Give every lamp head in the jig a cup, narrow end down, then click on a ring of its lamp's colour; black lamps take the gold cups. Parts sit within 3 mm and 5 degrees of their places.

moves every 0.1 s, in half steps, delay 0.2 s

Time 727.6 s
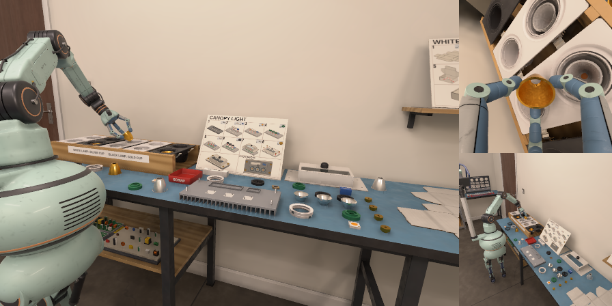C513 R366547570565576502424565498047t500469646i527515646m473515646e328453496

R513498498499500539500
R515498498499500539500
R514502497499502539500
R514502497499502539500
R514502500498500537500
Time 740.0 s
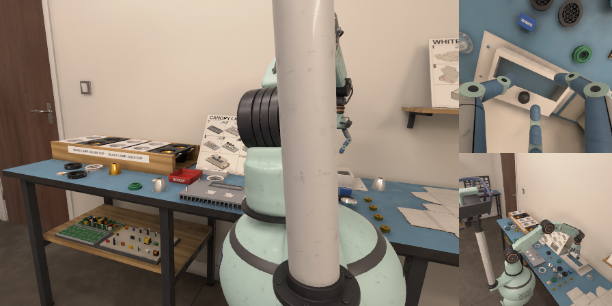C513 R613546491500600500408500539062t500461646i534520646m467519647e562452426

B455500500
B459500500
B463500500
B467501500
B472501500
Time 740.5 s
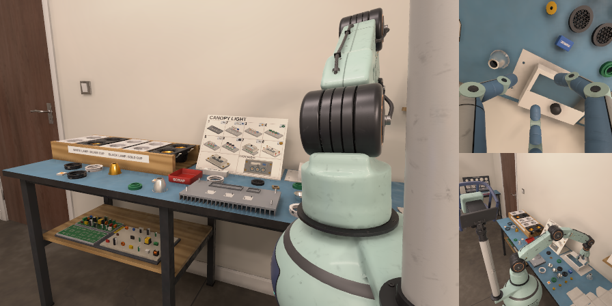C513 R638546482500600500408500539062t500461646i534520646m467519647e587452418

B478500500
B483500500
B488500500
B493500500
hold
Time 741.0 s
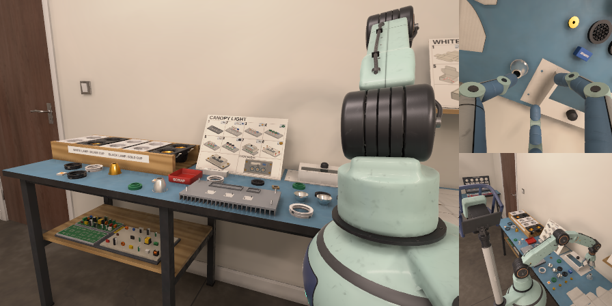C513 R651546477500600500408500539062t500461646i534520646m467519647e601452413

hold
R504508505
R514522511500498500500
R529540522499496497500
R538556530499496497500
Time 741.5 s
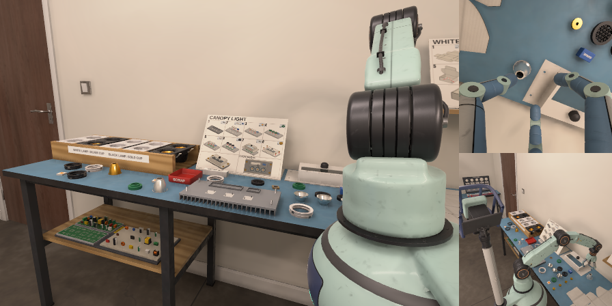C513 R653546477500600500408500539062t500461646i534520646m467519647e603453413

R540562534499494497500
R540562534499494497500
R529546525
R518528516501498498500
R509510508
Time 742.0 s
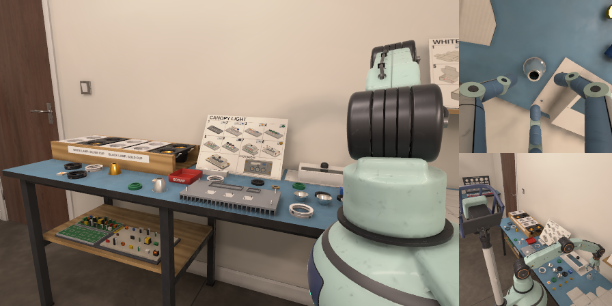C513 R663560485502600498406502535062t500461646i534520646m466519647e611472419

R503502502501500498500
R500500500
hold
hold
hold
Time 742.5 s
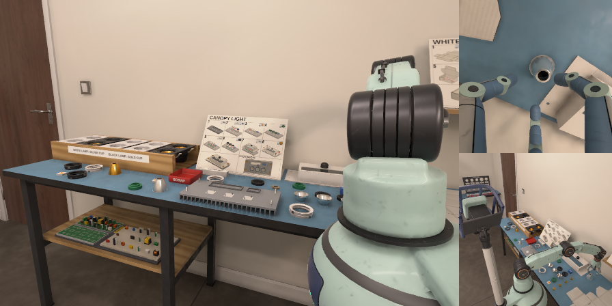C513 R665564487502600499406503534062t500461646i534520646m466519647e613479421

R494506494
R490514489501500503500t500503500i497498500m502499500
R488528485502500504500i496498500m505497499
R488542485502500504500i498499500m502499500
R492548490t500503499i496498499m505498499
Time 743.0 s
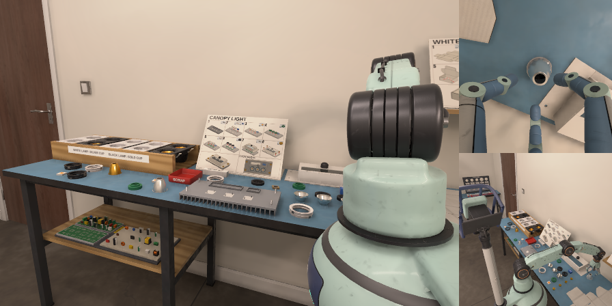C513 R664566485501600499406502534059t500463646i533519646m467519647e612477420

R498546496t500505500i495497500m505498500
R500536500t500503500i498499500m501499500
R500522500t500503500i496498499m504497499
R500510500t500503501i497498501m503498501
Rt500504501m503498501
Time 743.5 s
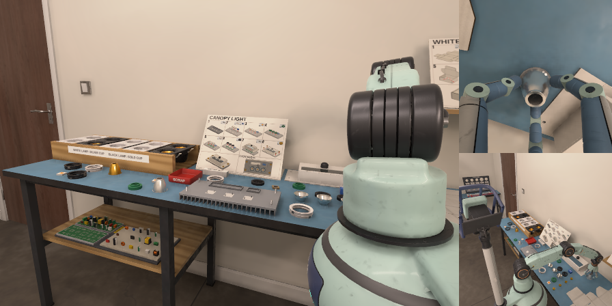C513 R662578484500600500406500534048t500468646i528516646m473516646e613479421

Rt500504501i497498501m503498501
Rt500505500i495497500m504498500
Rt500503498i495497498m505497498
Rt500506497i492495496m509495496
Ri492495496
Rt500507498i492496497
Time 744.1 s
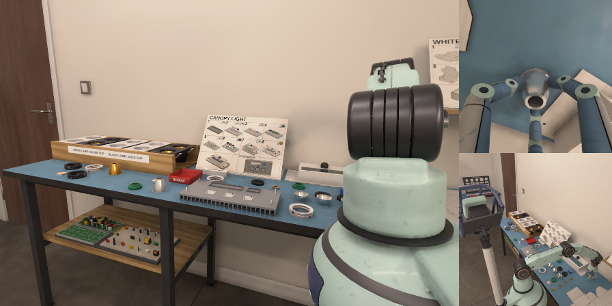C513 R662578484500600500406500534040t500472647i525514647m476514647e613480421

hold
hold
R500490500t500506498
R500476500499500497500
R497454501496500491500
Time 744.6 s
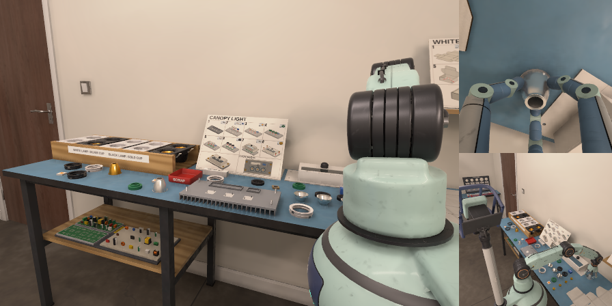C513 R662578484500600500406500534038t500473646i524514646m477513646e613480421

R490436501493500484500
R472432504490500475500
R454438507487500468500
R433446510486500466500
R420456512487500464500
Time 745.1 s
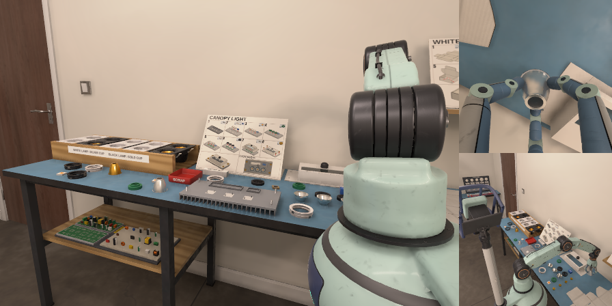C513 R659564484515599495407516534038t500473646i524514646m477513646e606469421

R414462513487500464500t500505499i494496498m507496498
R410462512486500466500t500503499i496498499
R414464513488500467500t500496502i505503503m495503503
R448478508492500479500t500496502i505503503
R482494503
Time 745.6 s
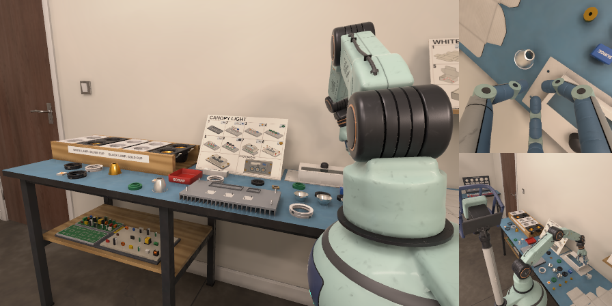C513 R637551487547587484418549529021t500480644i516509644m485509644e583458424

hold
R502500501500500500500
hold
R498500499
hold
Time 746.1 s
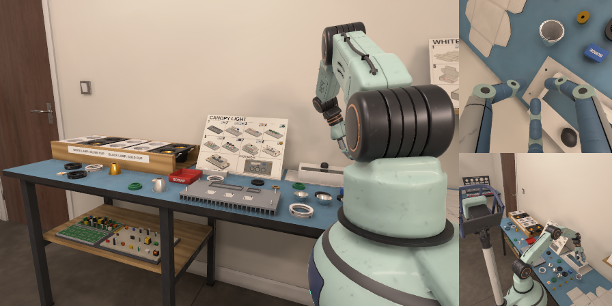C513 R633549488552583482422555528032t500475646i521512647m479512647e576458425

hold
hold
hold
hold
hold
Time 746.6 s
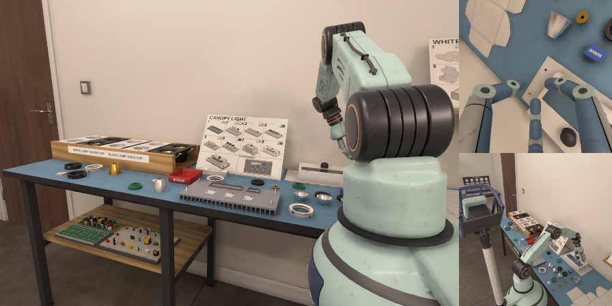C513 R633549488552583482422555528032t500475646i521512647m479512647e576458425

R504502493500496504500t500496500i504502500m496502500
R506506483502492508500t500485500i514508500m486508500
R513510468502488515500t500484500i515508500m485509500
R517514454502482523500t500488500
R519516446502478527500m495503500
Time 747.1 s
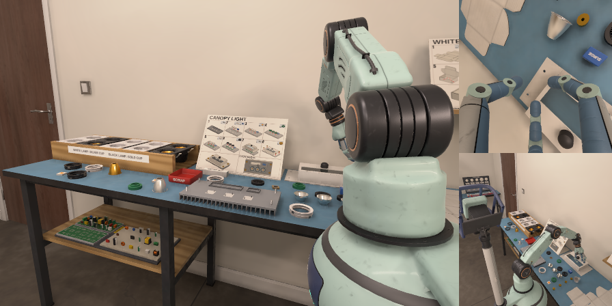C513 R633550485549586484418552525050t500466647i528517647m472516647e577455423

R520516444501478529500
R520518444503478530500
R520520444503476530500
R521518443503476530500
R522518445503476530500
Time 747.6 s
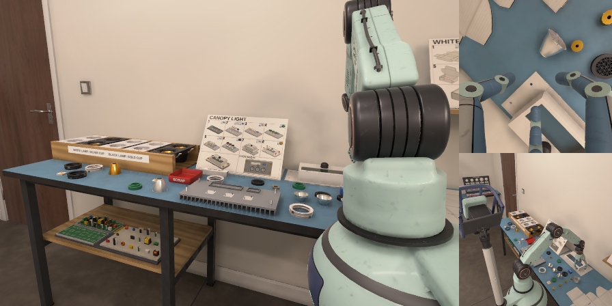C513 R638556471528596494404528508068t500458647i536521647m464521647e584445414

R520518449502478527500
R518516452501480524500
R512512465500484519500
R508508479502490513500
R504504490
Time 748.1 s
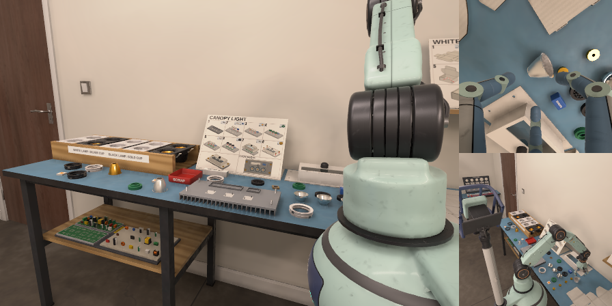C513 R643560457504600500401504488068t500458647i536521647m464521647e595442407

hold
hold
R502500501500498500500
hold
R500500500
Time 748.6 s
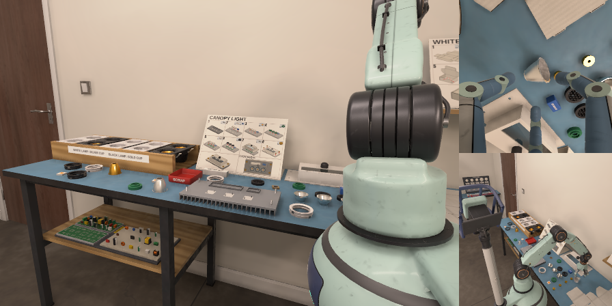C513 R644561455500600500401500485068t500458647i536521647m464521647e598442405

hold
hold
hold
R497500501
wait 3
R498510499500504500500
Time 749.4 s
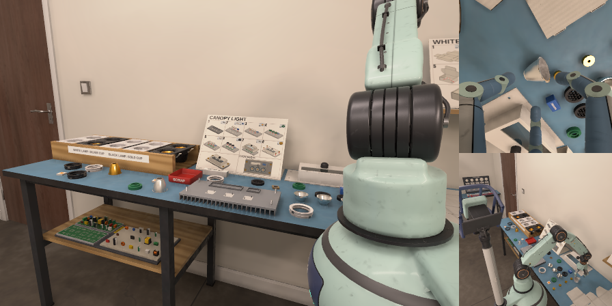C513 R643561455500600500401500484068t500458647i536521647m464521647e598442406

R498522499500506500500
R498534499500506500500
R497542498498506499500
R498542499
R498538499
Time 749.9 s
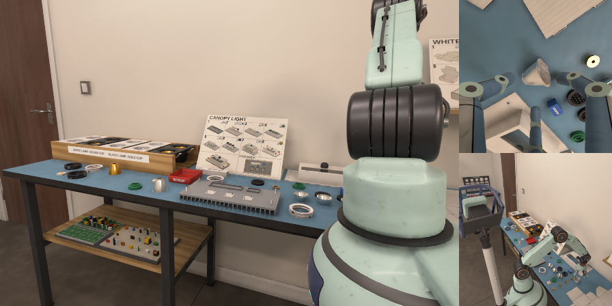C513 R643567455500600500401500488068t500458647i536521647m464521647e599444407

R500536500
R500536500
R499528502
R499520502
R500510500
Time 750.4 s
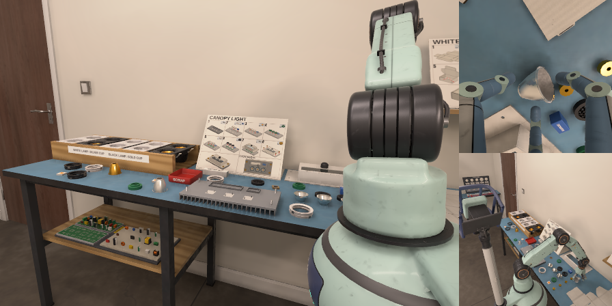C513 R643577455500600499401500489068t500458647i536521647m464521647e601450411

hold
hold
R500500500t500506500i495497500m505497500
Rt500512500i489494500m510494500
Rt500512500m511494500
Rt500512500i489494500m511494500
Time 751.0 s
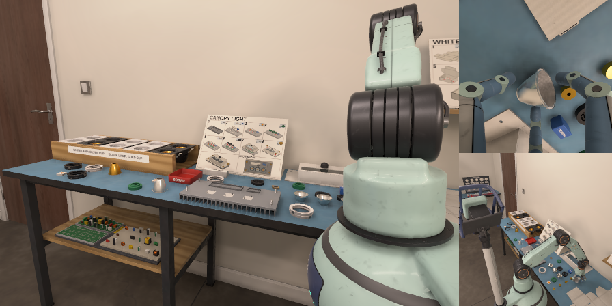C513 R643579455500600500401500489065t500459647i536520647m465520647e602452412

Rt500502499i497498499m503498499
Rt500506498i492496497m507495497
Ri495497498m505496498
Rt500504499i497498499m503497499
Ri499499500m503497499
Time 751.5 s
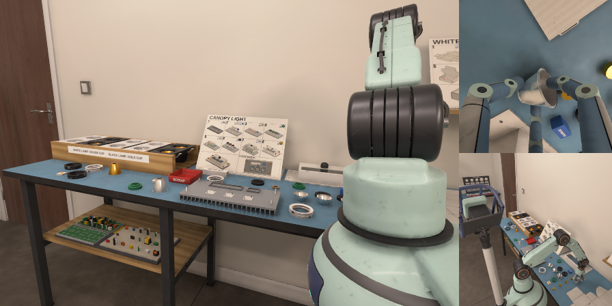C513 R643579455500600500401500489038t500472646i523513646m477514646e602452412

Rt500503499m504496498
Rt500504499i498499500m504495498
hold
R500492500
R500480500500502500500t500505499i498499500m505495499
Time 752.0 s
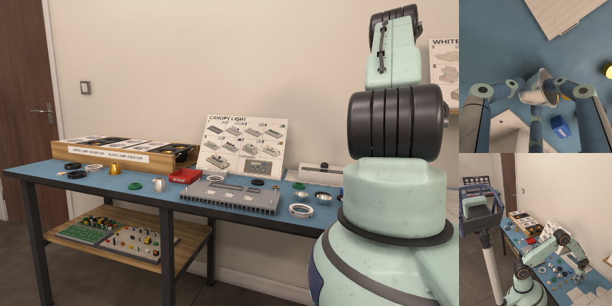C513 R643579455500600500401500489033t500474646i519511645m478514646e602452412

R496462502500510500500
R490450508500518500500t500505499i498499499m505494498
R478450517499524502500t500506498i498499499m506493497
R464454527499530502500
R456458536500536500500
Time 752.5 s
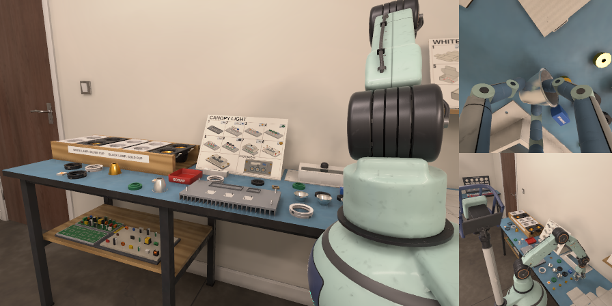C513 R642571456500600500400500496030t500475646i516509644m479514646e599447410

R451462540500538500500t500507498i499499499m506492497
R450464542500536500500i498499499
R448466543500536500500
R448466543500536500500i499500500
R450466542499536502500
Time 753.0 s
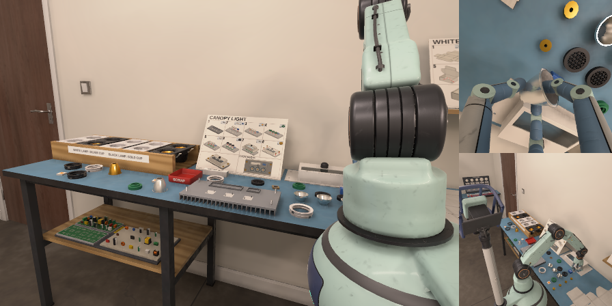C513 R630560465500600500404500528028t500476646i515508643m479514646e590443410

R451466540499536502500
R450466542500536500500
R451466540502534501500
R455470535502532501500
R468478525500524500500
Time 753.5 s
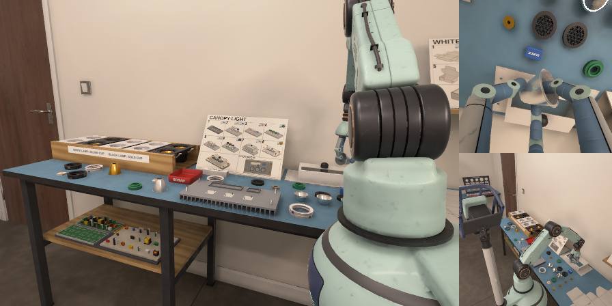C513 R616551477500600499419500559027t500476646i514508643m479514646e582441411

R481488516500514500500
R493494507
R499498502
hold
hold
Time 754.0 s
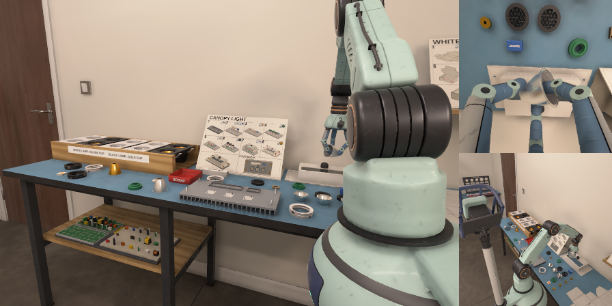C513 R608545483500600500432500573027t500476646i514508643m479514646e578441412

hold
B503500500
B507500500
B512500500
B517499500
B522499500
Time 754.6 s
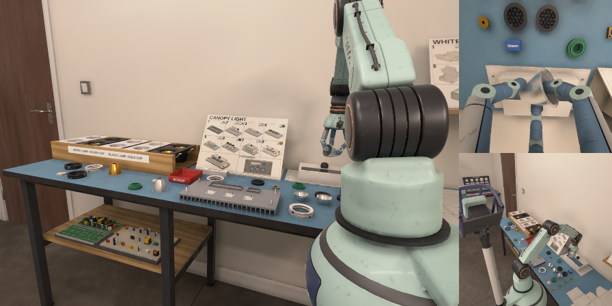C513 R607545483500600500432500573027t500476646i514508643m479514646e576441413

B527499500
B532499500
Rm505491497 B536499500
B541499500
B544499500
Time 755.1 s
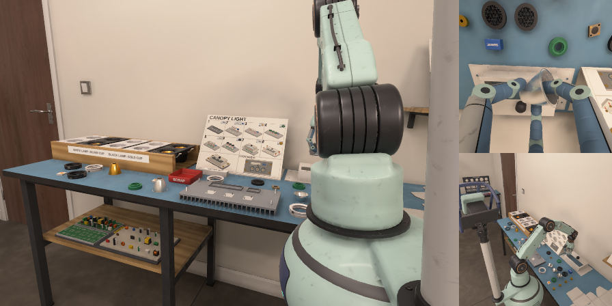C513 R593545488500600500432500573027t500476646i514508643m479514646e564441417

B547499500
B551499500
B556499500
B558498500
B562498500
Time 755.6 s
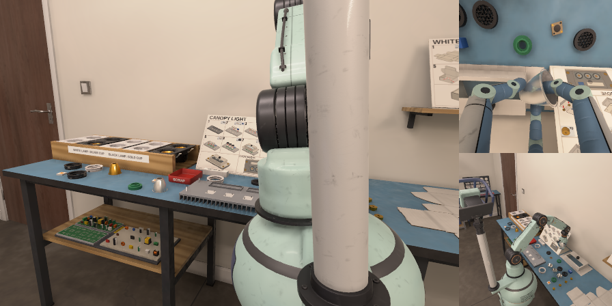C513 R569545497500600500432500573027t500476646i514508643m479513646e541441426

B564498500
B567499500
B570499500
B570498500
B571498500
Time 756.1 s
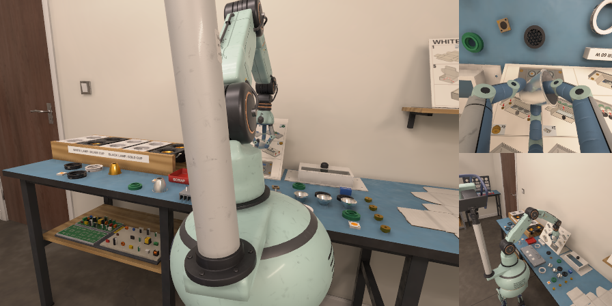C513 R536545509500600500432500573027t500476646i514508643m479513646e509441437

B572498500
B573498500
B575498500
B574498500
B575498500
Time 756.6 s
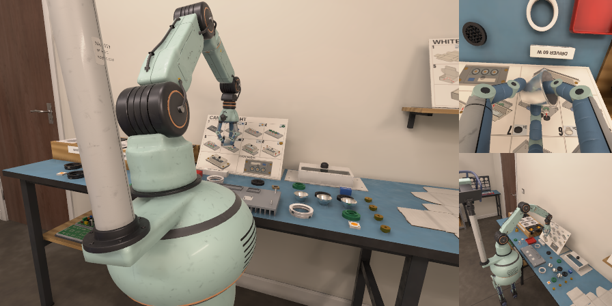C513 R498545523500600500432500573027t500476646i514508643m479513646e471441451

B573498500
B572498501
B570498501
B569498500
B567498500
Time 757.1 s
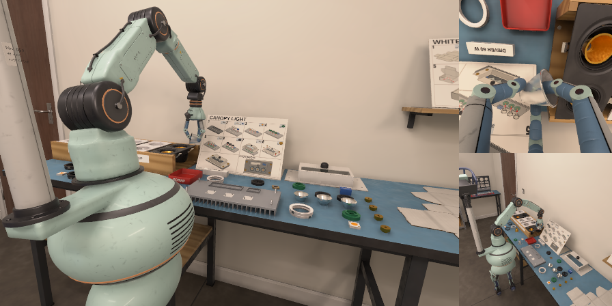C513 R460545537500600500432500573027t500476646i514508643m479513646e433441465

B565499500
B563499500
B561498500
B557498500
B553499500
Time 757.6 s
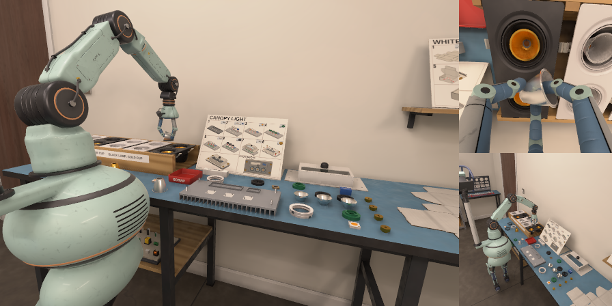C513 R426545549500600500432500573027t500476646i514508643m479513646e398441477

B550499500
B546499500
B542499500
B538499500
B533499500
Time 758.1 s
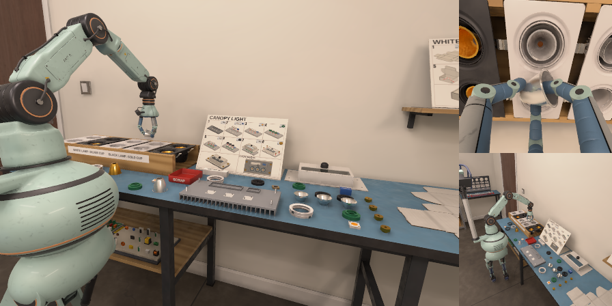C513 R399545558500600500432500573027t500476646i514508643m479513646e371441487

B529499500
B524499500
B519499500
B514500500
B510500500
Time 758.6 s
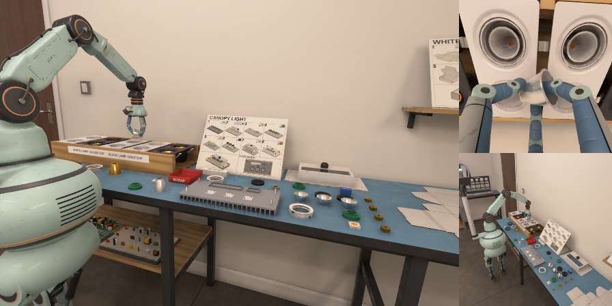C513 R384545564500600500432500573027t500476646i514508643m479513646e355441493

hold
hold
hold
hold
hold
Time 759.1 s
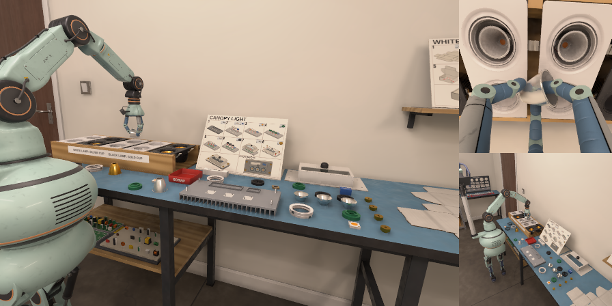C513 R381545565500600500432500573027t500476646i514508643m479513646e350441494

R494502506500504500500
R488504512500510500500
R476506523500520500500
R467508531500528500500
R463510536500530500500
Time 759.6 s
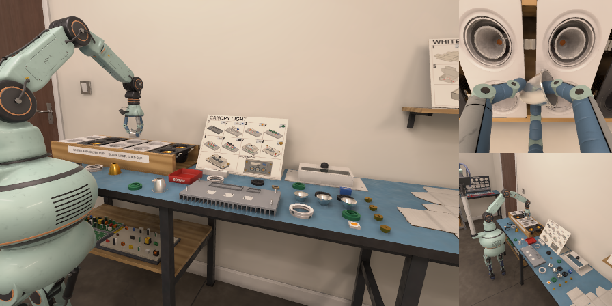C513 R379546567500600500436500577027t500476646i514508643m479513646e350442495

R465510535500530500500
R474506526500522500500
R483506516500514500500
R493502507
hold
